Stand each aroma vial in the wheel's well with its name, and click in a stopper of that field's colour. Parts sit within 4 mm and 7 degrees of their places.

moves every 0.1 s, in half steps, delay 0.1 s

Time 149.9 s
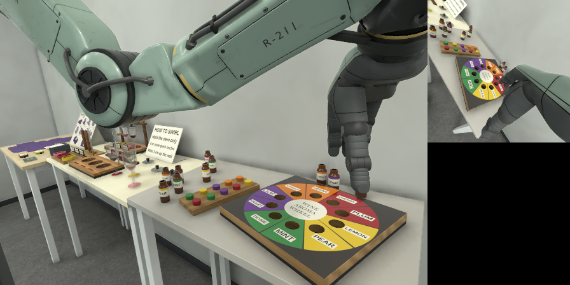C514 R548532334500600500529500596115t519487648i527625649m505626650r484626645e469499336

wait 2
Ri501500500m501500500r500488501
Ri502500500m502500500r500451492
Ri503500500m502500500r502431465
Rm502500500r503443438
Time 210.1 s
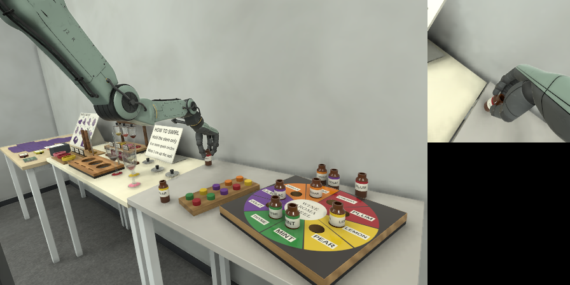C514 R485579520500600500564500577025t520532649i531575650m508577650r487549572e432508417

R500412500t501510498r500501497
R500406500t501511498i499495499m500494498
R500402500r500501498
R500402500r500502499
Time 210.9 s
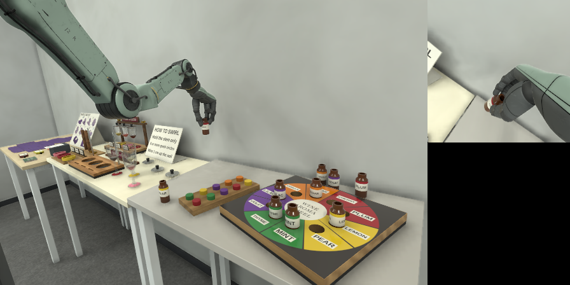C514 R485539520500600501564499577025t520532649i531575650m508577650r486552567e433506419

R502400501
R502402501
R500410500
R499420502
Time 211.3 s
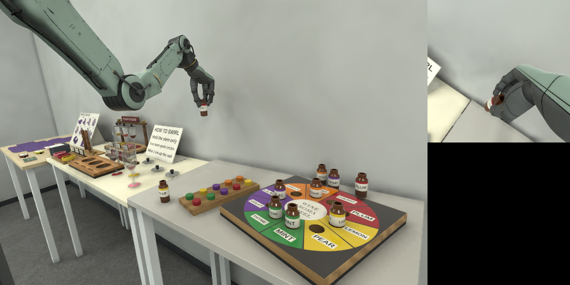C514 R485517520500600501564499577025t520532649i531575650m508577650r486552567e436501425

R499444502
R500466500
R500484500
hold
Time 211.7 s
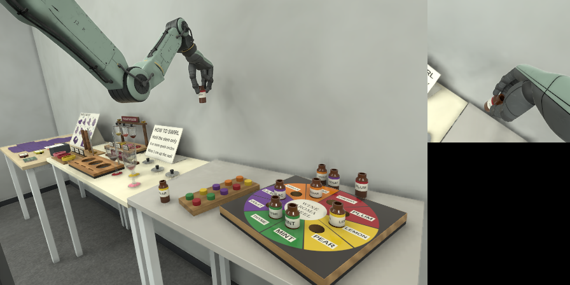C514 R485505520500600500564500577025t520532649i531575650m508577650r486552567e438496430

hold
hold
B500500499
B496500493
B488500481
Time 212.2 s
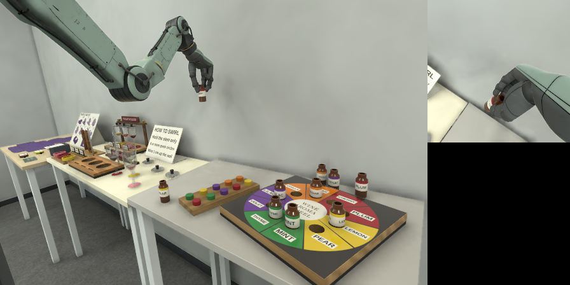C514 R485504520500600500564500577025t520532649i531575650m508577650r486552567e438495430

R503498495 B480501467
B474501456
B469501449
R500498496 B466502445
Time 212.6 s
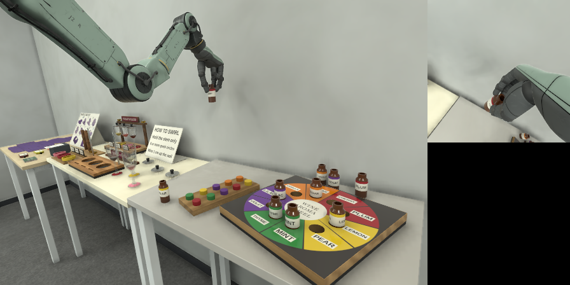C514 R501504500500600500572500570025t520532649i531575650m508577650r486552567e445495414

B466502443
Rt500511498 B468502447
B472501454
B477501462
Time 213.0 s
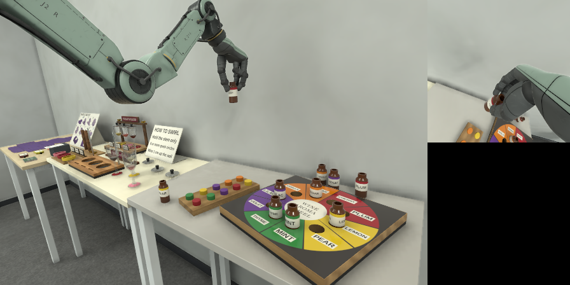C514 R519504470500600500581500558025t520532649i531575650m508577650r486552567e450495396

R499500504 B483501473
R499502506 B491500486
R499502508 B499500495
B503500492
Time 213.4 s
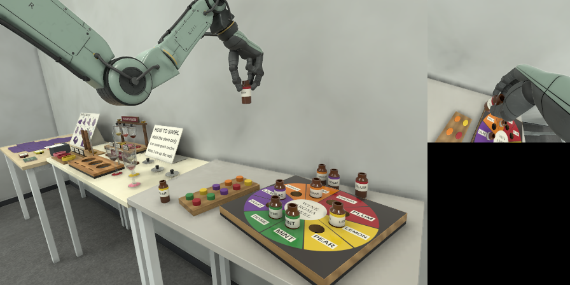C514 R526504452500600501586500551025t519532649i531575650m508577650r486552567e451496385

R501502506498500500500 B505500482
R502500498 B506500471
R503498492 B508500463
B510500456
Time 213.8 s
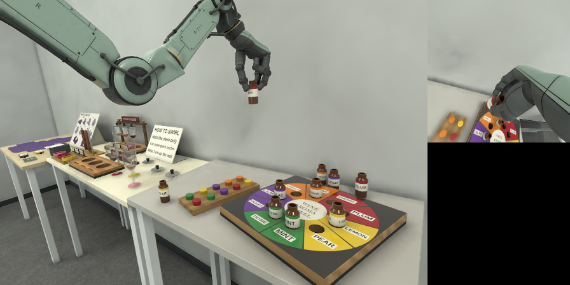C514 R534504448500600500589500546025t519532649i531575650m508577650r486552567e455495383

B511500450
R502502502 B512500445
B514499440
B515499437
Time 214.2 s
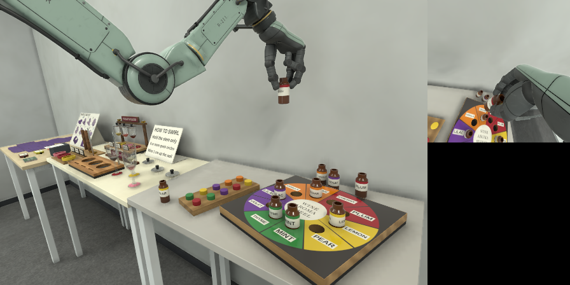C514 R554504428500600500594500533025t519532649i531575650m508577650r486552567e467495376

R502498496 B514499436
B514499436
B515499436
B514499438
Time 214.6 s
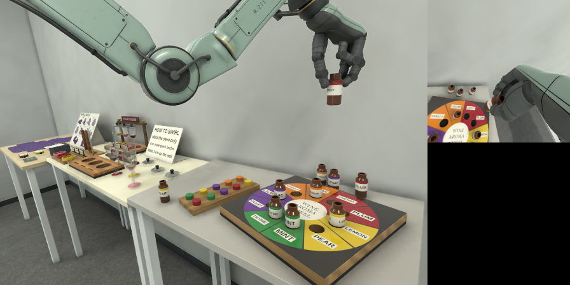C514 R577504397500600500599500514025t519532649i531575650m508577650r486552567e481495363

B513499442
B512499447
B511500453
B510500459
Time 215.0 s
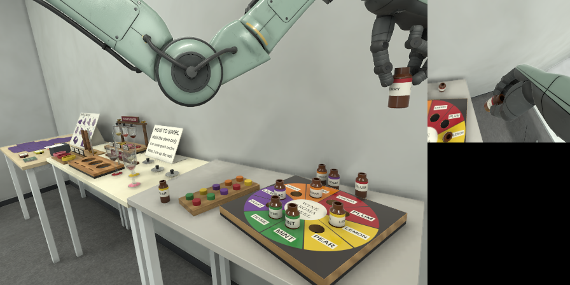C514 R592504365500600500600500496025t519532649i531575650m508577650r486552567e492495350

R497498504 B508500466
B506500474
R499500503 B504500484
R498500504 B502500493
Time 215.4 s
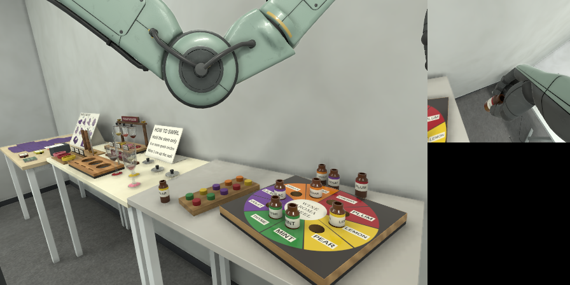C514 R598504346500600500599500485025t519532649i531575650m508577650r486552567e497495341

hold
R499498503
hold
hold
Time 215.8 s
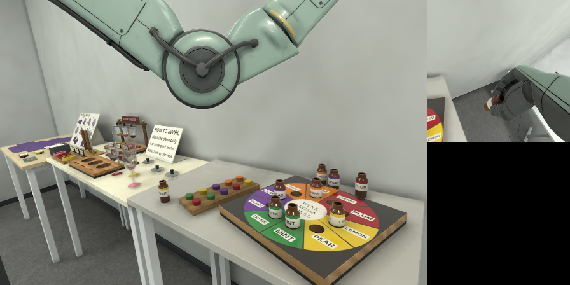C514 R599504344500600500599500484025t519532649i531575650m508577650r486552567e497495340

hold
R500502500
R498512501e500512500
R498526501e500528500
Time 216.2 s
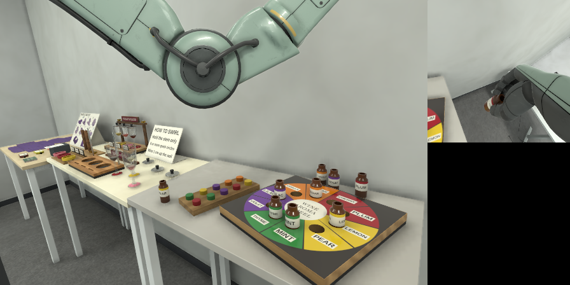C514 R599504344500600500599500484025t519532649i531575650m508577650r486552567e497495340

R500540500e500540500
R502550499e497546499
R502552499e497546499
R500544500e500542500
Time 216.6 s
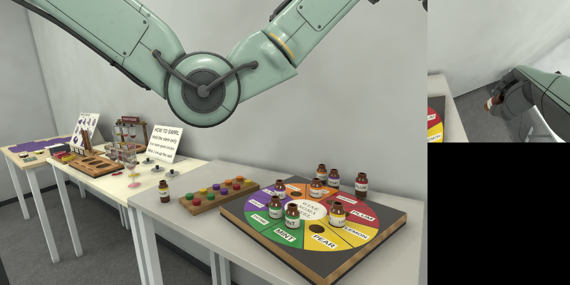C514 R599513344500600500599500484025t519532649i531575650m508577650r486552567e497503340

R498538501e500540500
R498538501e500540500
R500538500e500540500
R500538500e500540500
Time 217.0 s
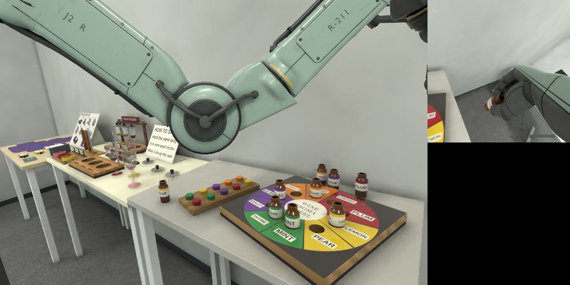C514 R599522344500600500599500484025t519532649i531575650m508577650r486552567e497513340

R500530500e504536500
R500516500e504524500
hold
hold
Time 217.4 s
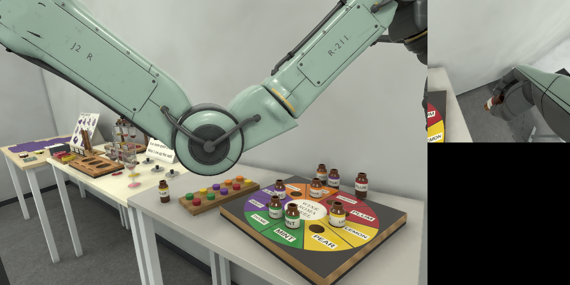C514 R599529344500600500599500484025t519532649i531575650m508577650r486552567e497520340

hold
hold
R500502500
E508499
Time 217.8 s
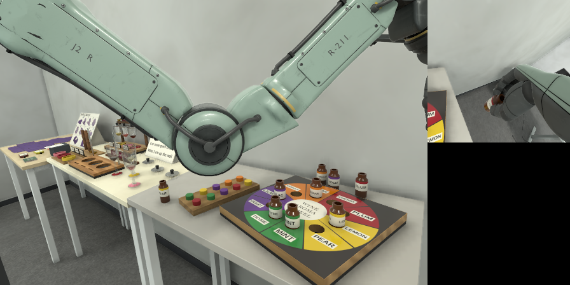C514 R599529344500600500599500484025t519532649i531575650m508577650r486552567e497520340

E530498
E560496
E593494
E621491
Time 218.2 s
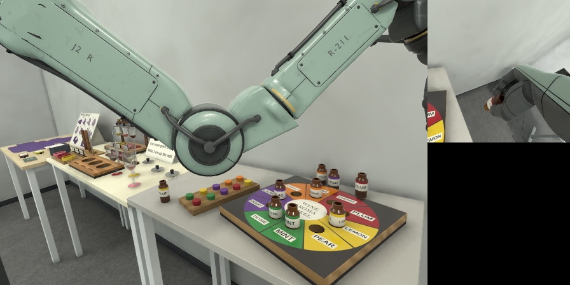C514 R599529344500600500599500484025t519532649i531575650m508577650r486552567e497520340

E640490
E648489
E646490
E632491
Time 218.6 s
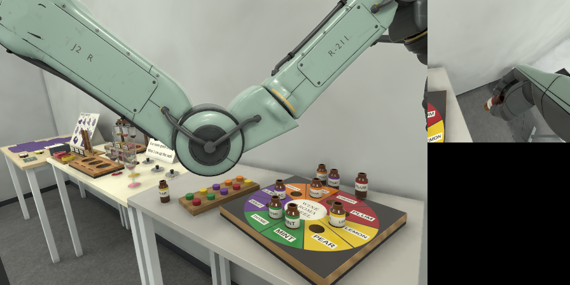C514 R599529344500600500599500484025t519532649i531575650m508577650r486552567e497520340

E608492
E575494
hold
hold
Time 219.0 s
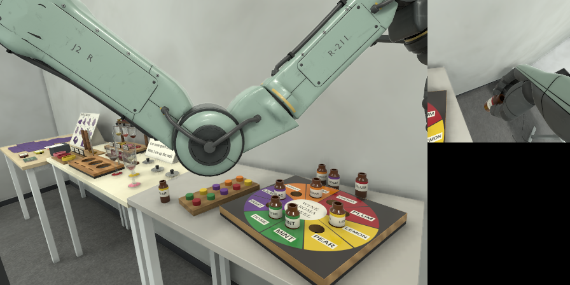C514 R599529344500600500599500484025t519532649i531575650m508577650r486552567e497520340

hold
hold
hold
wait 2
R500488500
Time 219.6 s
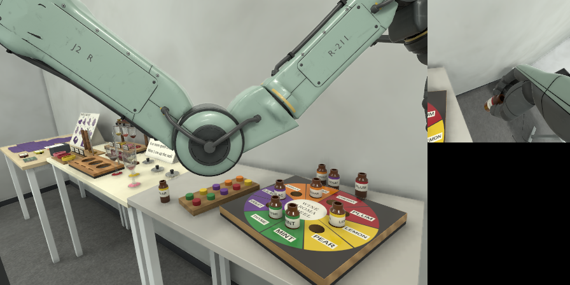C514 R599529344500600500599500484025t519532649i531575650m508577650r486552567e497520340

R499474502
R496452507500498500500
R493442518500496500500
R485470545500492500500
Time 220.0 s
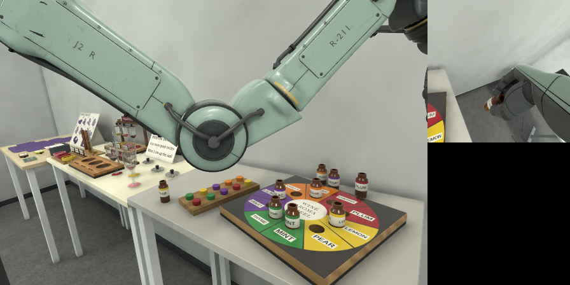C514 R598523345500600500599500484025t519532649i531575650m508577650r486552567e499518340

R474512573500488500500
R469540582499486502500
R470548580500486500500i499494498m500495498
R472552579502486501500
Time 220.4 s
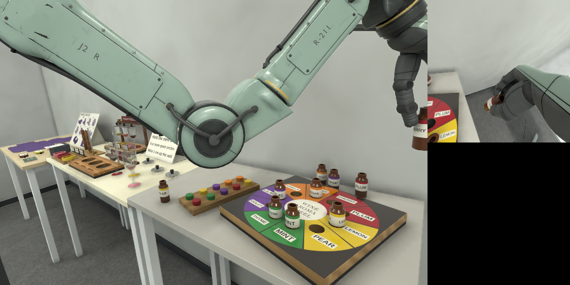C514 R593523358500600499600500492025t519532649i531575650m508577650r486552567e497520346

R470552577502486501500
R472550579500484500500
R470550580500484500500
R470552580500486500500
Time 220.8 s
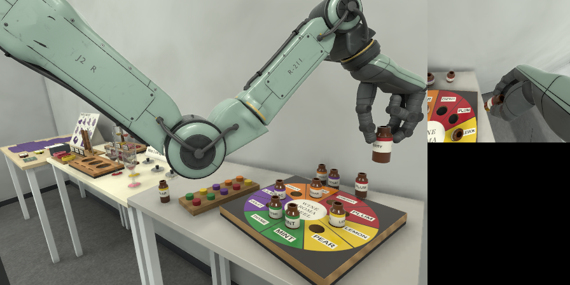C514 R587535376500600500600500504024t519532649i531575650m508577650r486552567e489526352

R471552576502486501500
R474558570502488501500
R476564561501490498500
R481572550501490498500
